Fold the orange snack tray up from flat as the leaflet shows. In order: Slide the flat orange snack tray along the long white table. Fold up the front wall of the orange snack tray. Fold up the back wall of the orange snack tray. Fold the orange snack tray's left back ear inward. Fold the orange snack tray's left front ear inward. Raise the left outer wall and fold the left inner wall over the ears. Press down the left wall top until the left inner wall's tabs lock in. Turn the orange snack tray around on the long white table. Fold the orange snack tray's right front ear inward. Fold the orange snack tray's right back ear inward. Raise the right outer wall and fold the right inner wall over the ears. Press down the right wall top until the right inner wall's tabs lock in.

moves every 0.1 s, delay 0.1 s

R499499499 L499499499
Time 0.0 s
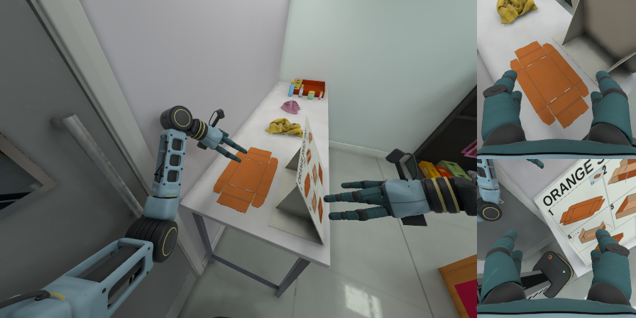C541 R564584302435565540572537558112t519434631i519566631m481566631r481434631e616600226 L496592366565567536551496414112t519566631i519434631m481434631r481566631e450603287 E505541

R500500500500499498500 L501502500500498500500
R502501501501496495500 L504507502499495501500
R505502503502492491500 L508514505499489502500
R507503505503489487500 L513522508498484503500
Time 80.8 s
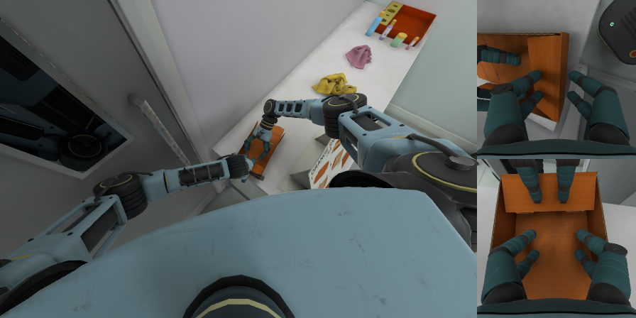C566 R521674330467576445414499550058t519463631i519537631m481538631r481463631e569584311 L511670308518593531454536419040t518526631i519470632m481470632r481526631e433599264 E483566

Li500508500m500509499
Rm500482499 Li500509500m500510499
Li500510499m500511498
Li500511499m500512498
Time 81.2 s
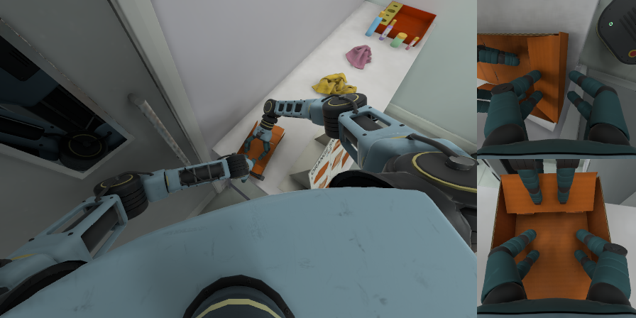C566 R521674330467576445414499550058t519463631i519537631m481538631r481463631e569583311 L511670308518593531454536419039t518526631i519470632m481470632r481526631e433599264 E483566

L500506501500500500500i500511498m500513498
L501505501502500499500i500512498m500513498
R502510498m500482498 L501504502504500498500i500512498m500513498
R503508498r500515499 L502503502505500497500i500512498m500513497
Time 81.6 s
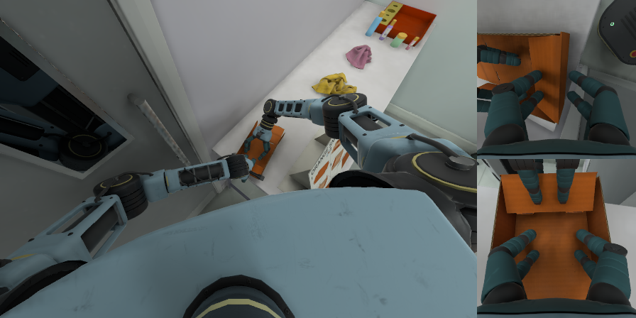C566 R521674330467576445414499550058t519463631i519537631m481537631r481463631e570583311 L511670308519592533454538420037t518526631i519472631m481472631r481526631e432599264 E483566

R503502497 L502503502504500498500m500513497
R504493496500498499500 L502503501503500498500
R503483495501498499500
R501472494503499498500m500496500r500504500 Lm500508499
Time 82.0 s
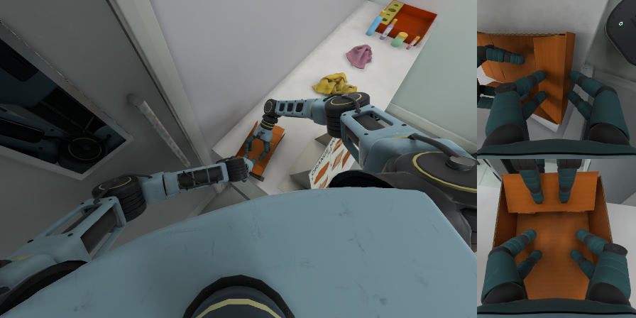C566 R522674328468577444413500550058t519463631i519537631m481524630r481474631e573581310 L512670308521590538456543421031t518526631i519478630m481478630r481526631e431600261 E483566

R500466493506499497500m500511501r500491500e528470505 Li500504500m500506499
R500466493509500495500m500515501r500487500e528467504 Li500503500m500505499
R499473494509500496500m500514501r500488500e521473503 Li500502500m500504499r500498500
R499481495506500497500 Lt500498499i500502500m500503499
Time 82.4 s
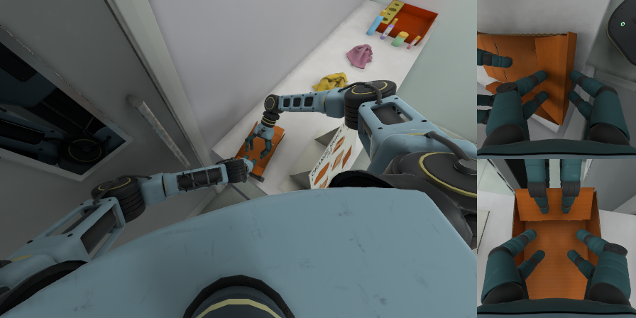C566 R522664327472582450413500549058t519463631i519537631m481531631r481468631e582572311 L512670308522590538456544422032t518526631i519479631m481479630r481527631e431600261 E483566

R499489497503500498500 Li500501500
Li500501500m500502500
Li500501500m500502500
Li500499500m500501500
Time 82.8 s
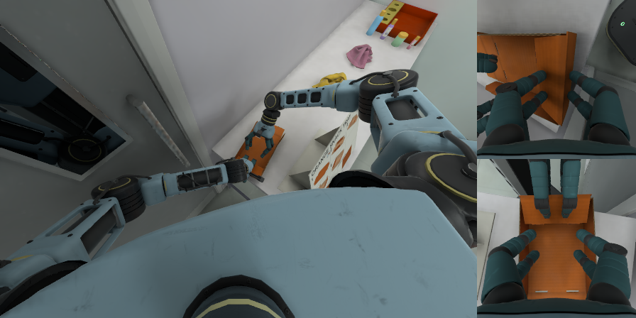C566 R522660326474584453413500549058t519463631i519537631m481536631r481463631e584569311 L512670308522590538456544422032t518526631i519478631m481477630r481526631e431600261 E483566

Lr500498500
Lm500501500
Lt500499500i500499500m500501500
Li500499501
Lt500499501i500499501m500500501
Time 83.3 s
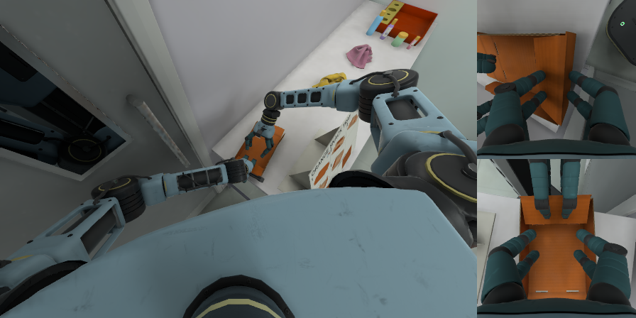C566 R522660326474584453413500549058t519463631i519537631m481537631r481463631e584569311 L512670308522590538456544422033t518525631i519476631m481476631r481525631e431600261 E483566

R500501500 Li500498501
hold
Lt500501500
Lm500501500r500501500
Lm500500499
Li500498501m500499500
hold
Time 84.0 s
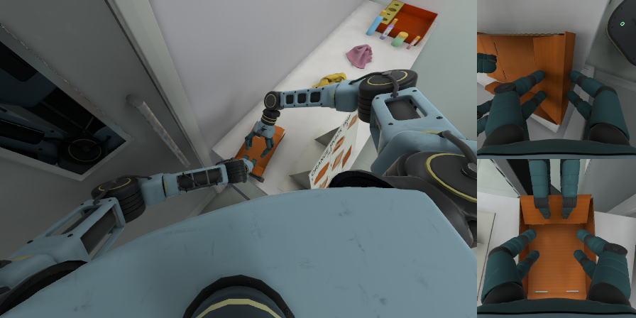C566 R522661327474584453413500549058t519463631i519537631m481537631r481463631e584569311 L512670308522590538456544422034t518526631i519475631m481475631r481525631e431600261 E483566

hold
Rt500497500i500504500m500504500r500496501
Rt500482500i500519500m500519500r500481501
Rt500462494i500536495m500537495r500464495
Rt500454486i500549485m500549485r500451485
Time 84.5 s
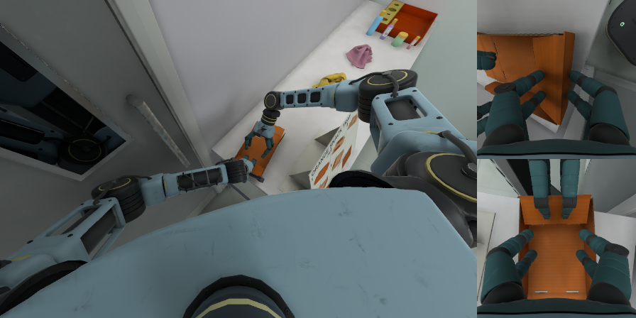C566 R522661327474584453413500549088t519446632i519551632m481551632r481449632e584569311 L512670308522590538456544422035t518526631i519475631m481474631r481525631e431600261 E483566

Rt500461482i500543481m500543481r500457481
hold
Rt500488491r500486490
hold
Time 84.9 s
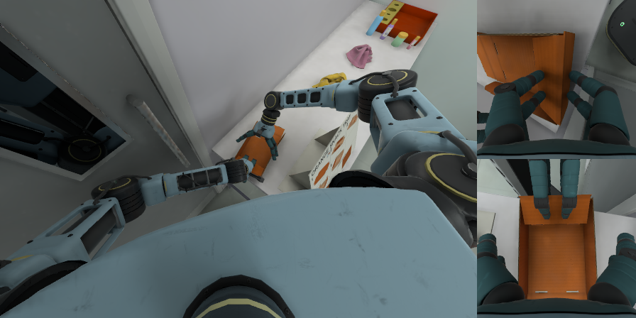C566 R522661327474584453413500549112t519410616i519590616m481591615r481408615e584569311 L512670308522590538456544422035t518526631i519475631m481474631r481525631e431600261 E483566

hold
Rt500498498
R500501499t500506504i500494504m500494504r500506504 Li500498500
R500505499501500500500
R500510499t500506504
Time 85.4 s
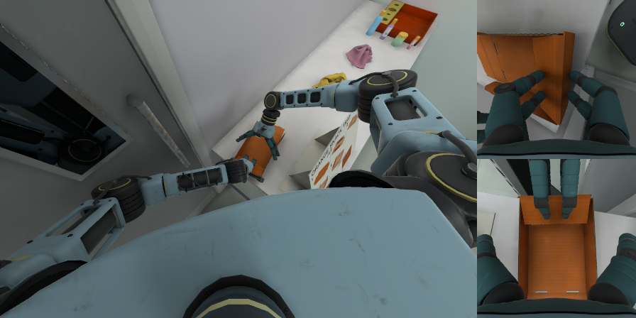C566 R522661327474584453413500549112t519412617i519588618m481588617r481409616e583570311 L512670308522590538456544422035t518526631i519474631m481474631r481525631e431600261 E483566

R500515499t500504502i500496502m500496502r500506503
R500517499t500502501i500498502m500497502r500502502 Lm500501501
R500518499t500506504i500491506m500491506r500508506
R500515499501501500500t499500500i500499500m500499500r500501500 Li500499501
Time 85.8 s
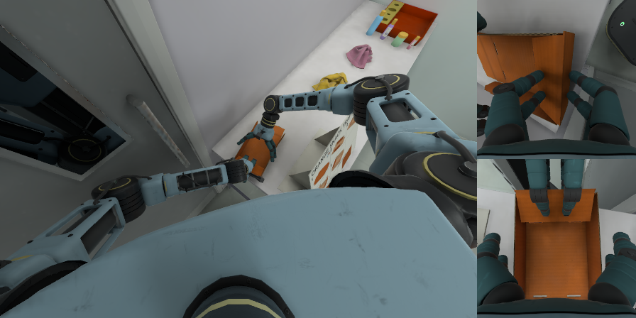C566 R522666327474585454413500549112t519416620i519584621m481583620r481415620e581573311 L512671308522590538456544422036t518526631i519474631m481474631r481525631e431600261 E483566

Rr500501500
R500506499t500498499
hold
Rm500501499
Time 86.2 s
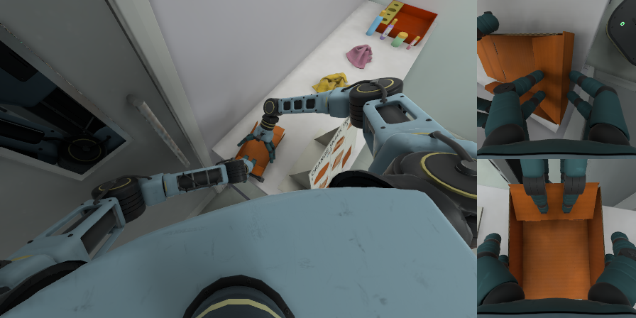C566 R522668327473585455413499550112t519416620i519582621m481583620r481416620e581574311 L512671308522590538456544422036t518526631i519474631m481474632r481525631e431600261 E483566

Li500500501
Lm500502500
R501501499m500502499
Li500501500
R501502499r500501500 L500499500501500500500
R500504499 L500494500503500499500m500502500
R500505499 L500490500504500498500m500502499
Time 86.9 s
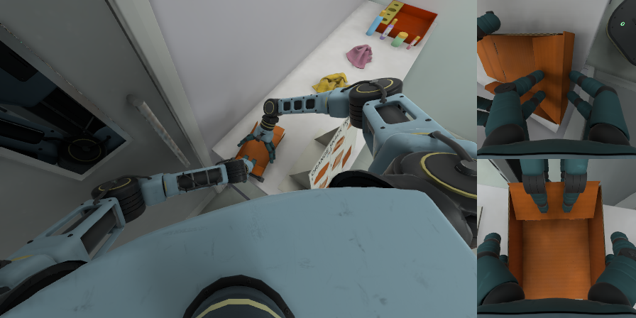C566 R522669327473585455413499550112t519416620i519582621m481585619r481416620e581574311 L512670308522590539456544422035t518526631i519474632m481475632r481525631e431600261 E483566

L499488499505500497500m500501499
Rm500499501 L499489498504500497500
Rm500498501 Lm500499500
L500497500
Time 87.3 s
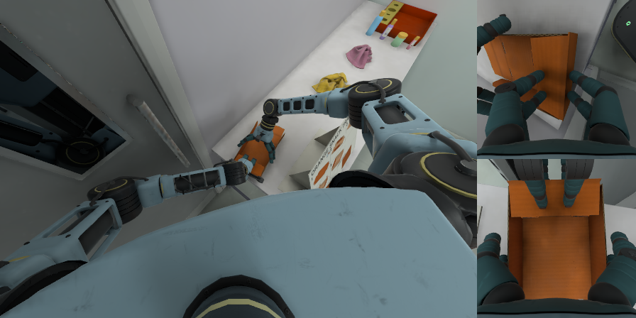C566 R522669327474585455413499550112t519416620i519582621m481586618r481416620e581574311 L512667308524587543457549424035t518526631i519475632m481476631r481526631e428600260 E483566

Rm500496502 L500500500500500500500
L500504500498500501500
L499508500496500503500t500499499r500499499
Rm500498501 L499511499493500504500t500499500
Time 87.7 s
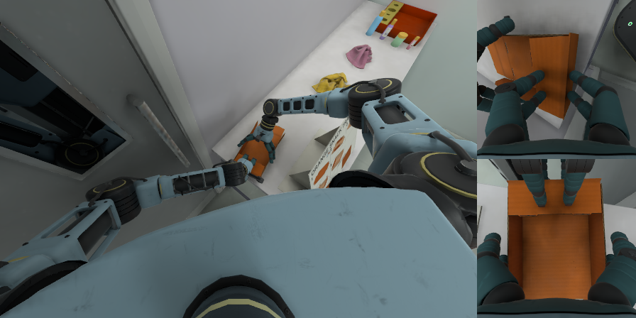C566 R522669327474586455413499550112t519416620i519582621m481584620r481416620e581574311 L512667308524587542457549424035t518526631i519475632m481475631r481526631e429600261 E483566

L499512498490500506500
L499510498490500506500
L498508497491500505500i500500499
L498507497493500504500r500500501
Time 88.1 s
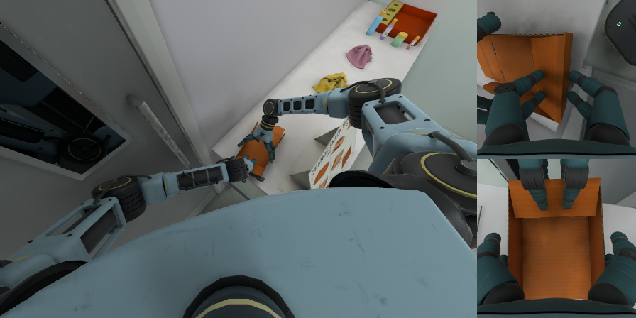C566 R522669327474586455413499550112t519416620i519582621m481583620r481416620e580574311 L511670308519592534455539420036t518525631i519473632m481474631r481525630e432600263 E483566

Li500502499
Li500504500
Li500505500m500504500
Li500506500m500505500
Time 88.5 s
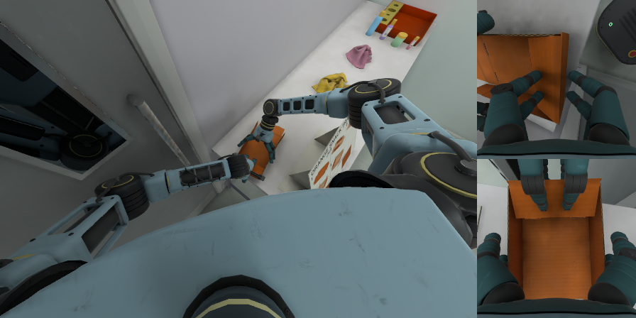C566 R522669328474586455413499550112t519416620i519582621m481583620r481416620e580574312 L511670307517594531454535419038t518525631i519471631m481471631r481525631e433599263 E483566

Li500507500m500506500
Rr500499500
R500503499498499501500m500500501 Li500508500m500507500
R500502499495499503500 Lm500507500
R500500498491500505500m500499500r500502501 L499506499i500509499m500508500
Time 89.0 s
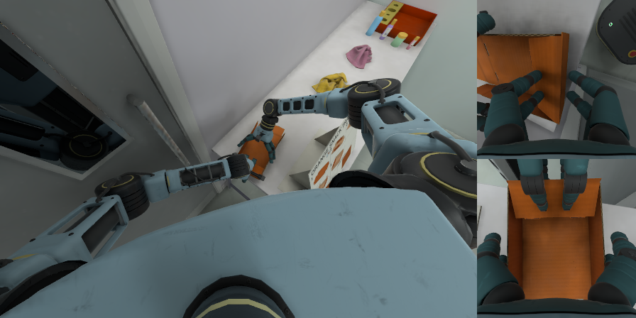C566 R522669327474585455413499550112t519416620i519582621m481585619r481414619e580575311 L511670307517594531454535419037t518525631i519472631m481472631r481525631e433599263 E483566

R500499497486500507500r500503502 L499505499499500500500
R499497497484500509500m500497502r500504502 L499503500502500499500i500509499m500508500
R499497496484500509500m500498501r500503502 L500499500506500496500i500509499e492500498
R498497496487500508500 L500495500510500494500
